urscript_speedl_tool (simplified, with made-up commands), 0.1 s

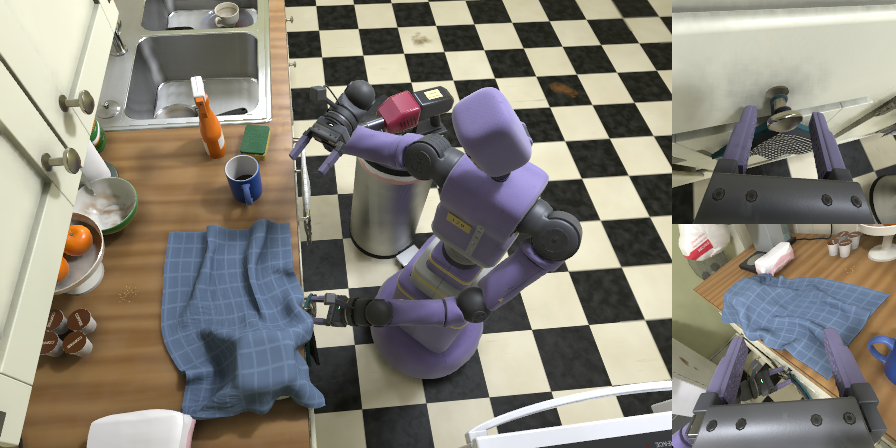R -38 743 591, -58 25 -78, -76 17 62, 68. L -32 1121 418, -87 44 20, 22 0 97, 47. Camera 1155, 2 86 51, 100 -2 0

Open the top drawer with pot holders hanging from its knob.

right: speedl(in_tool([0.000, 0.000, 0.000, 0.00, 0.00, 0.00]), a=5)
right: rq_move(0)
left: speedl(in_tool([-0.005, -0.007, 0.015, 0.00, 0.00, 0.00]), a=5)
left: rq_move(81)
